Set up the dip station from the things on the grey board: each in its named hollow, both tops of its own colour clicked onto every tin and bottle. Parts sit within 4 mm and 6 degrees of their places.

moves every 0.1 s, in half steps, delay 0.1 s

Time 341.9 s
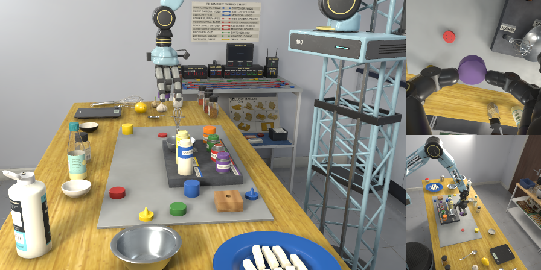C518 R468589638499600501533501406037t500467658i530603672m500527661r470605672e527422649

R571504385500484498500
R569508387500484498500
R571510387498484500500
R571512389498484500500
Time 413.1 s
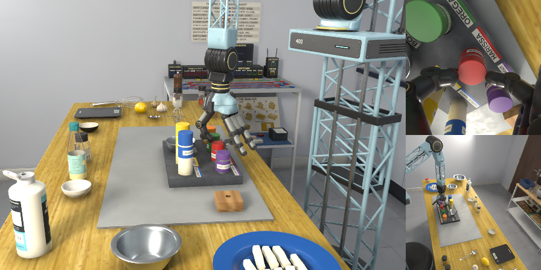C518 R517617575500600500584500446037t500467658i530610669m500527660r470606671e529434585

Rt500498500m500502500
R500496500t500498500m500502500r500501499
R500472500t500495501m500505500r500498501
R500442500t500493506i500510493m500509505r500508494
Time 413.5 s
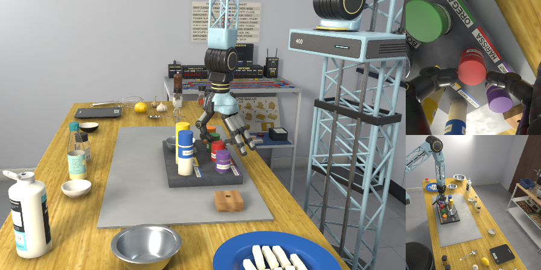C518 R517617575500600500584500446040t500465658i530609669m500529660r470607671e529434585

R500410502t500491511i500509494m500511510r500513490
R500388500m500509510r500514489
R500376500t500498505i500506495r500511491
R500374500t500500501i500508493r500507494
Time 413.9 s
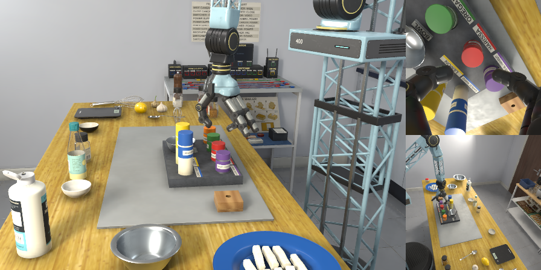C518 R517599575499600499584500446060t500457667i530616664m500540669r470617663e538418595

R500390500502500498500t500498501
R498416500t500501499r500503498e550448550
R498450500t500502498i500502498e532470528
Rt500501499
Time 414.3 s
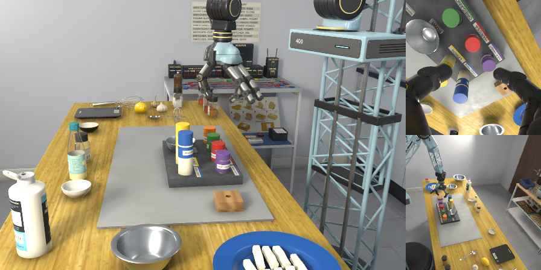C518 R517578576499600500584501446063t500455670i530623658m500542671r470623658e551402609

R500498500
hold
hold
R500500500
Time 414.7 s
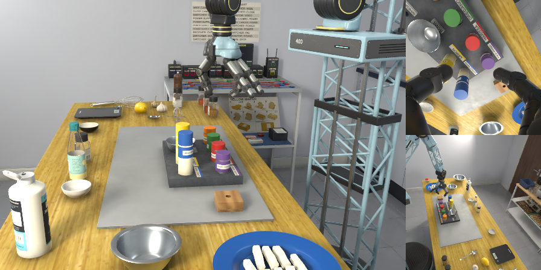C518 R517574575500600500584500446062t500456669i530624657m500542671r470625657e553400610

hold
hold
hold
hold
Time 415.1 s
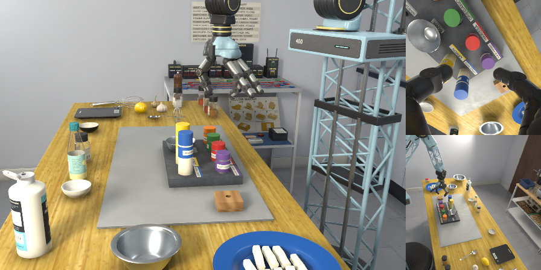C518 R517574575500600500584500446062t500456669i530624657m500542671r470625657e553400610

hold
hold
hold
hold
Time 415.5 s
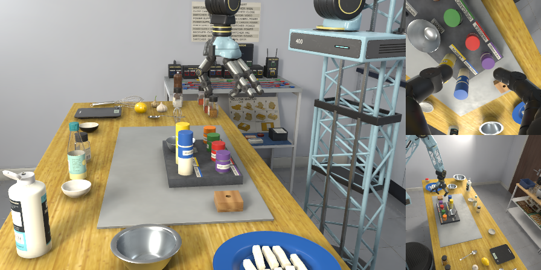C518 R517574575500600500584500446062t500456669i530624657m500542671r470625657e553400610

hold
hold
hold
hold
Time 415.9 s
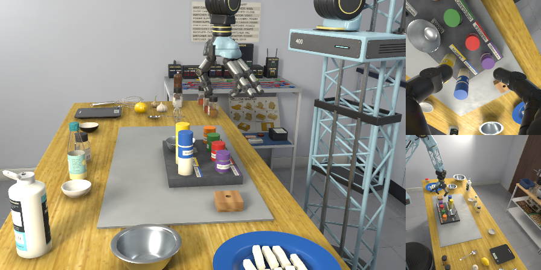C518 R517574575500600500584500446062t500456669i530624657m500542671r470625657e553400610

done
